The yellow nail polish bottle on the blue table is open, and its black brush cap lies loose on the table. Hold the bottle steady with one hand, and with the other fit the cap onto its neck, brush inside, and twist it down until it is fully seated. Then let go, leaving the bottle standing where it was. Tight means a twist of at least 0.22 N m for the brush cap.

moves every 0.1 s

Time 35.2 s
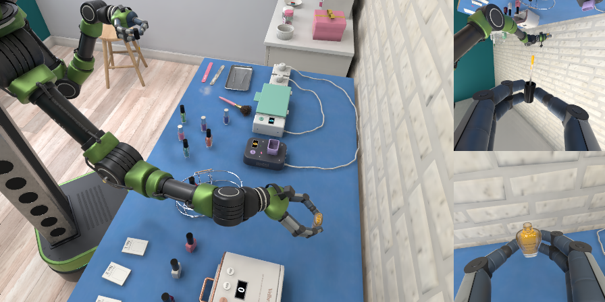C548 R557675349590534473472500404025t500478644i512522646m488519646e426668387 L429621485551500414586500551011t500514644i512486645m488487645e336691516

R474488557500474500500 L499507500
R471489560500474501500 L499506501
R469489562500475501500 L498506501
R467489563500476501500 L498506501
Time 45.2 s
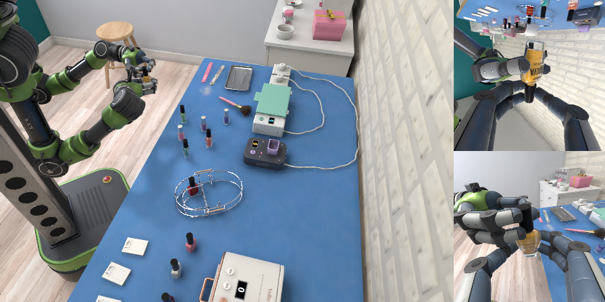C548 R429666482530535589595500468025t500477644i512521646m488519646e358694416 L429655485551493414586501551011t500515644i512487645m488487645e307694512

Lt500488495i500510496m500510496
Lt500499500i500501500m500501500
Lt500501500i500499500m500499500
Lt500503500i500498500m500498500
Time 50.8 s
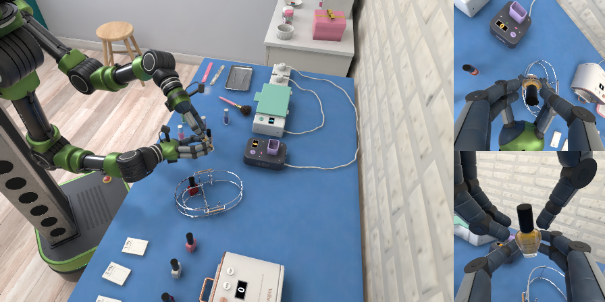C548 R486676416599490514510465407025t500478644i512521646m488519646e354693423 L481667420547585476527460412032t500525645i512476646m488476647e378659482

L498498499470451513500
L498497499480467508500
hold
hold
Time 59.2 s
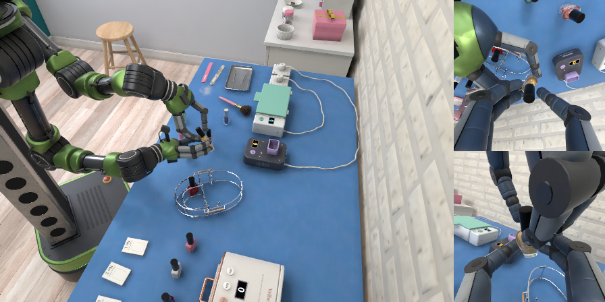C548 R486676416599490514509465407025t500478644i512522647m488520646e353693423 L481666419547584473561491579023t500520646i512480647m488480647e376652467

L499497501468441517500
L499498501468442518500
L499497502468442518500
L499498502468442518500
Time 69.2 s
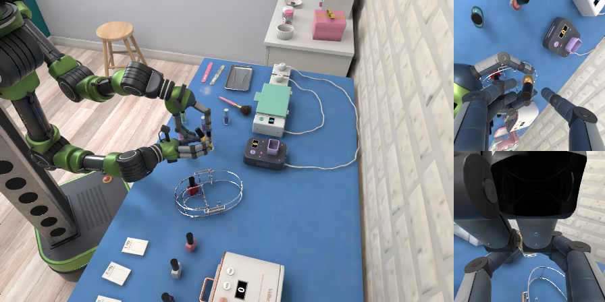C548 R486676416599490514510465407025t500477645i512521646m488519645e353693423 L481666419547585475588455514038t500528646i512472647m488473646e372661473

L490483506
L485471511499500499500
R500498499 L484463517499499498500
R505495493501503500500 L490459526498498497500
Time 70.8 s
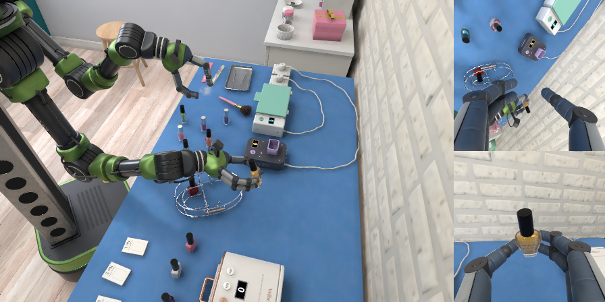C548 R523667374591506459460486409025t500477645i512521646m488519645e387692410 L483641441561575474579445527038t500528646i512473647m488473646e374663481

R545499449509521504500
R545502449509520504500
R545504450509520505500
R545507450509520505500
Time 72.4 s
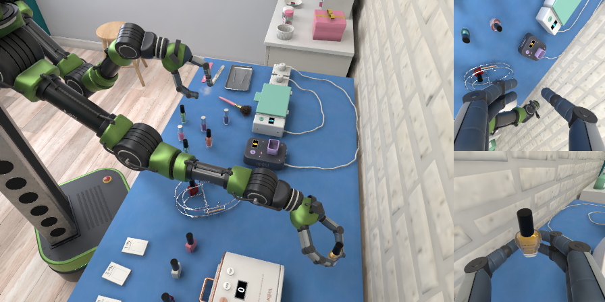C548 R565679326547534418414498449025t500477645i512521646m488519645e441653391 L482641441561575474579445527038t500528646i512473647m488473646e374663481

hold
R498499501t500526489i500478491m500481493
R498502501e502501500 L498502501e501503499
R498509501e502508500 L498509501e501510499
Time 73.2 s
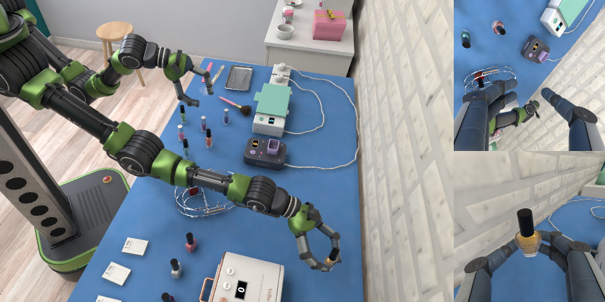C548 R565688326547534419414498449025t500478645i512521646m488519646e442659391 L483650441561575474579445527038t500528646i512473647m488473646e374670481

R498527500e503524499 L498528500e500527500
R498526501e502524499 L498527500e501527499
R498526501e502525500 L498527501e501527499
R498526501e502525500 L498527501e501527499
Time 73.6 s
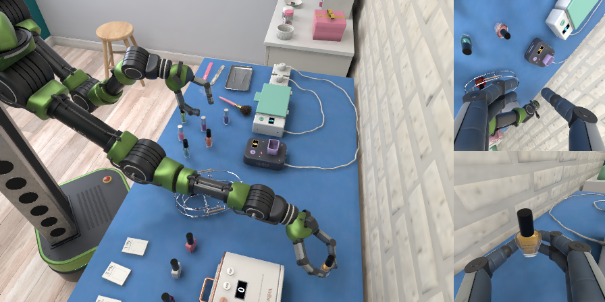C548 R565697326547534419414498449025t500478645i512521646m488519646e442668391 L482659441561575474579445527038t500528646i512473647m488473646e373679481

R498525501e502525500 L499526501e501526499
R498520501e502525500 L499521500e503524498
Re502519500 L499513500e504516498
hold
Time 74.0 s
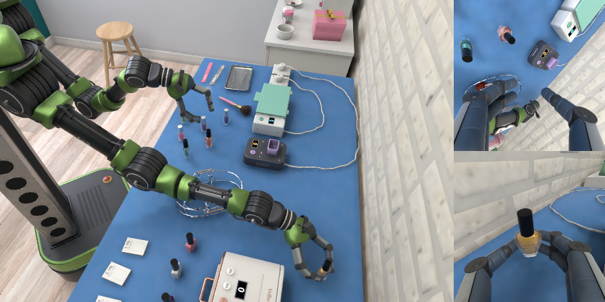C548 R565704326547534419414498449025t500478645i512521646m488519646e441677391 L483666441561575474579445527038t500528646i512473647m488473646e374687481

hold
R498499500 L498499501
hold
hold
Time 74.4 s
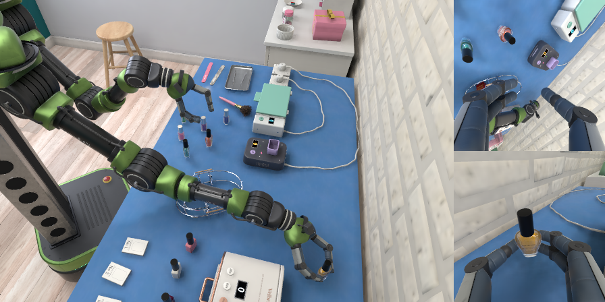C548 R565704326547534419414498449025t500478645i512521646m488519646e441678391 L482666441561575474579445527038t500528646i512473647m488473646e374688481

hold
hold
hold
hold
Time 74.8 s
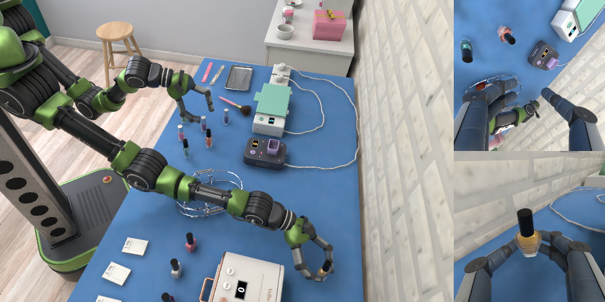C548 R565704326547534419414498449025t500478645i512521646m488519646e441678391 L483666441561575474579445527038t500528646i512473647m488473646e374688481

hold
hold
R498502501502501500500
R497506501504501501500
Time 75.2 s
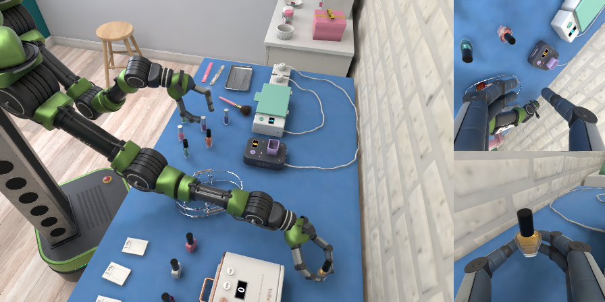C548 R565705326547535419414498450025t500478645i512521646m488519646e442678391 L482666441561575474579445527038t500528646i512473647m488473646e374688481

R497509501506501501500
R497509501506501501500
R497508501
R497507501
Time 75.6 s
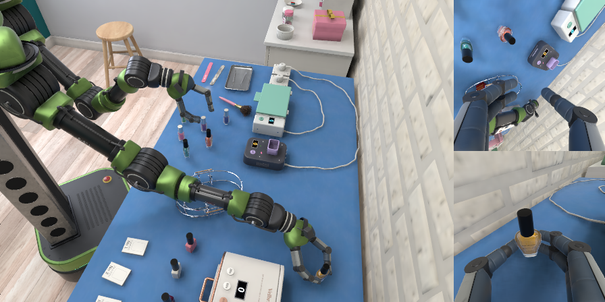C548 R564708326545540420413500451025t500478645i512521646m488519646e442677391 L483666441561575474579445527038t500528646i512473647m488473646e374688481

R498504501501500500500
R498501501501500500500
hold
hold
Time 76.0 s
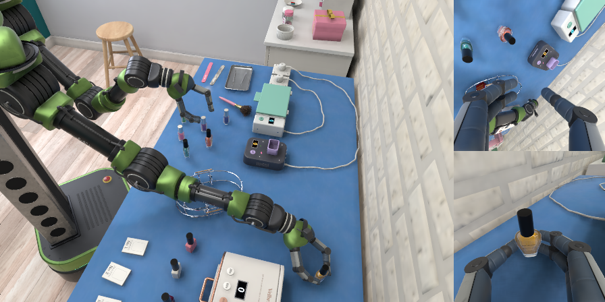C548 R564709326545541421413500451025t500478645i512521646m488519646e442677391 L483666441561575474579445527038t500528646i512473647m488473646e374688481

hold
hold
hold
hold
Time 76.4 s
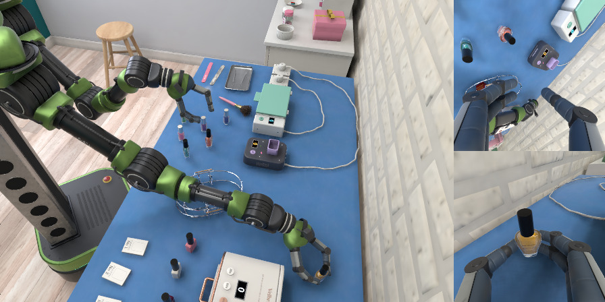C548 R564709326545541421413500451025t500478645i512521646m488519646e442677391 L483666441561575474579445527038t500528646i512473647m488473646e374688481

R498497501
hold
hold
hold
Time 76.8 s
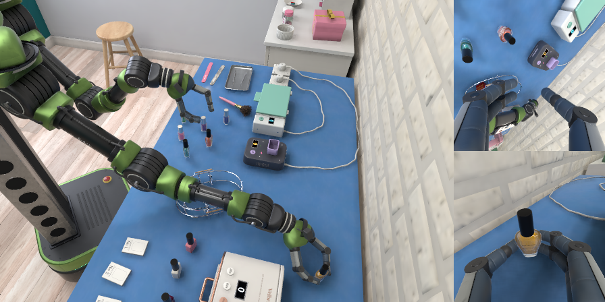C548 R564709326545541421413500451025t500478645i512521646m488519646e442677391 L483666441561575474579445527038t500528646i512473647m488473646e374688481

Rt500520492i500483494m500486496
Rt500507498i500494499m500495499
Rt500499500i500501500m500501500
Rt500498500i500502500m500502500
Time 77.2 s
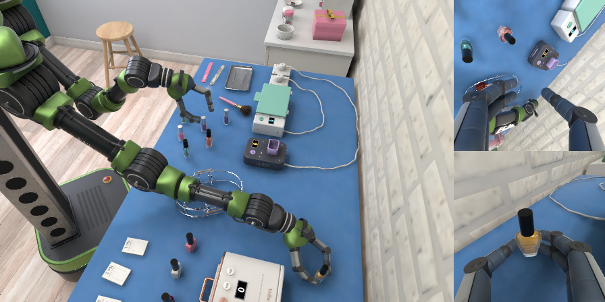C548 R564709326545541421413500451029t500476645i512523647m488521646e442677391 L483666441561575474579445527038t500528646i512473647m488473646e374688481

Rt500497500i500502499m500503499
Rt500496500i500503500m500503500
Rt500487500i500513500m500513500
Rt500484500i500516500m500517500
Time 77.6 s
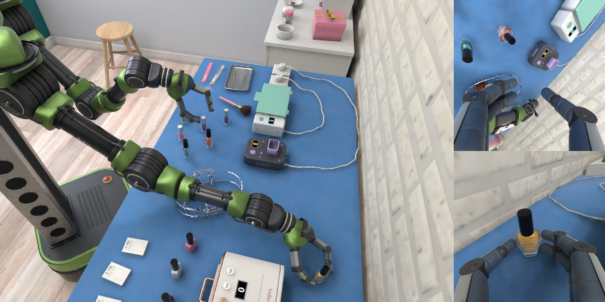C548 R564709326545541421413500451044t500468645i512530647m488528646e442677391 L482666441561575474579445527038t500528646i512473647m488473646e374688481

Rt500488501m500515501
hold
hold
Rm500502500
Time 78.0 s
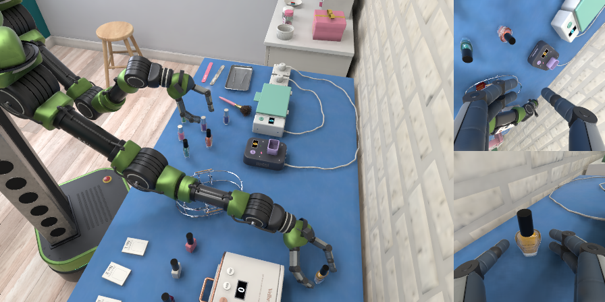C548 R564709326545541421413500451064t500459646i512540646m488539647e442677391 L483666441561575474579445527038t500528646i512473647m488473646e374688481

hold
hold
hold
hold
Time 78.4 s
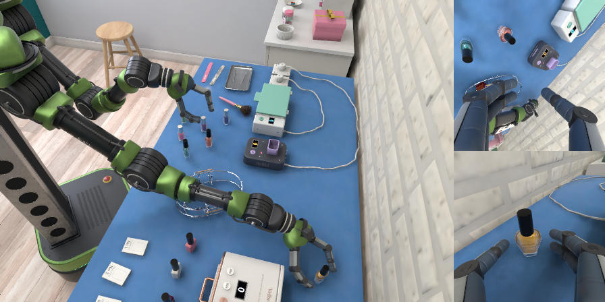C548 R564709326545541421413500451064t500459646i512540646m488540647e442677391 L482666441561575474579445527038t500528646i512473647m488473646e374688481

hold
hold
R498497501
R497490502
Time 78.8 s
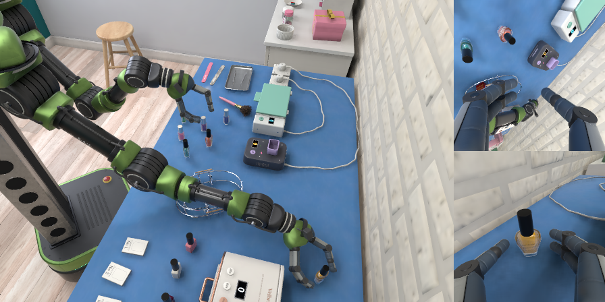C548 R564709326545541421413500451064t500459646i512540646m488540647e442677391 L483666441561575474579445527038t500528646i512473647m488473646e374688481

R496481504
R494470508
R492461512
R489456516
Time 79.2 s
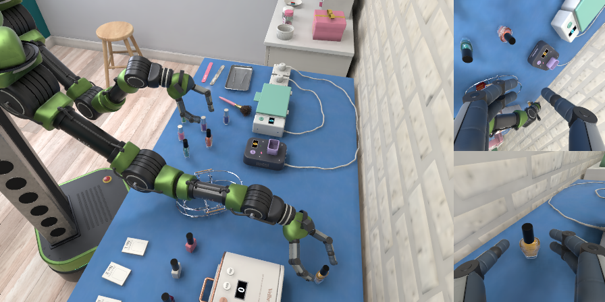C548 R563700329545541421413500450064t500459646i512540646m488540647e440680392 L483666441561575474579445527038t500528646i512473647m488473646e374688481

R487455519
R485456522
R485458524
R486465522
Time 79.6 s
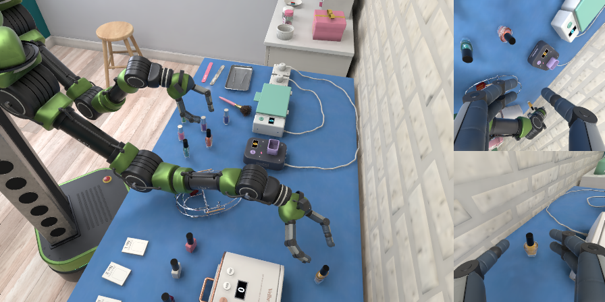C548 R559688335546541421413500450064t500459646i512540646m488540647e438685396 L482666441561575474579445527038t500528646i512473647m488473646e374688481

R489473518
R492484511
hold
hold
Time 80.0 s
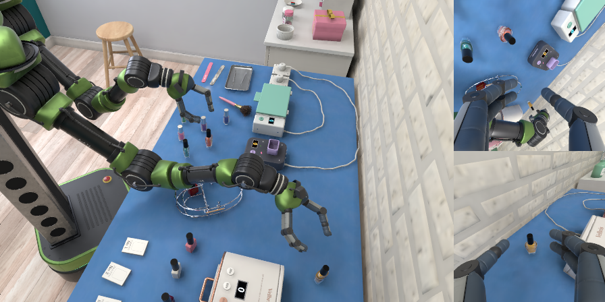C548 R556682339545541421413500451064t500459646i512540646m488540647e437686398 L482666441561575474579445527038t500528646i512473647m488473646e374688481

hold
hold
hold
hold
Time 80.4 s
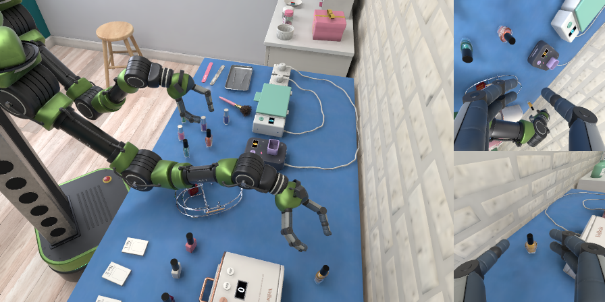C548 R556682339545541421413500451064t500459646i512540646m488540647e437686398 L482666441561575474579445527038t500528646i512473647m488473646e374688481

hold
hold
hold
hold
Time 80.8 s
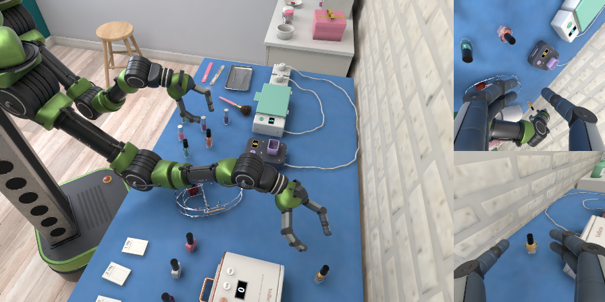C548 R556682339545541421413500451064t500459646i512540646m488540647e437686398 L482666441561575474579445527038t500528646i512473647m488473646e374688481

hold
hold
hold
hold
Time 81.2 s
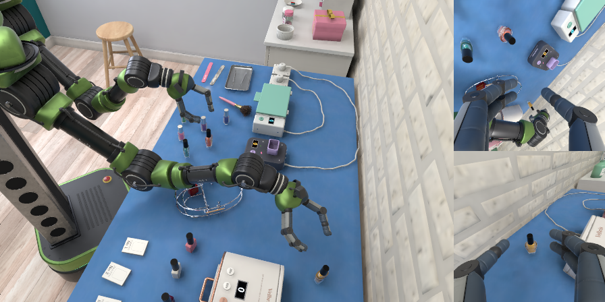C548 R556682339545541421413500451064t500459646i512540646m488540647e437686398 L482666441561575474579445527038t500528646i512473647m488473646e374688481

hold
hold
hold
hold
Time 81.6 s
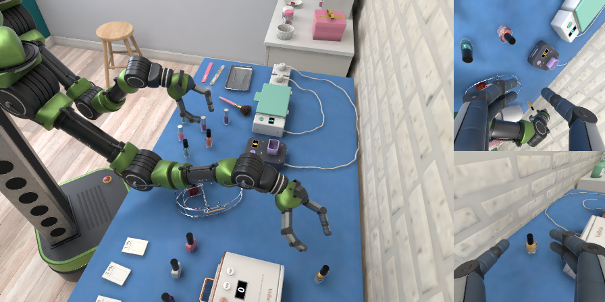C548 R556682339545541421413500451064t500459646i512540646m488540647e437686398 L482666441561575474579445527038t500528646i512473647m488473646e374688481

hold
hold
hold
hold
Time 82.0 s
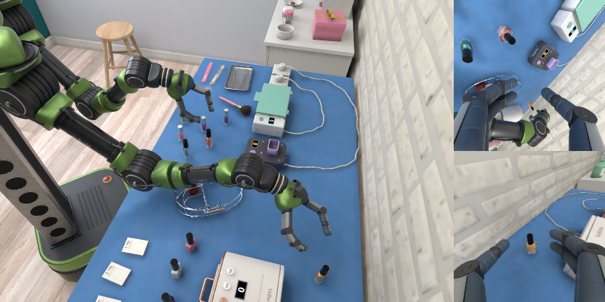C548 R556682339545541421413500451064t500459646i512540646m488540647e437686398 L482666441561575474579445527038t500528646i512473647m488473646e374688481

done
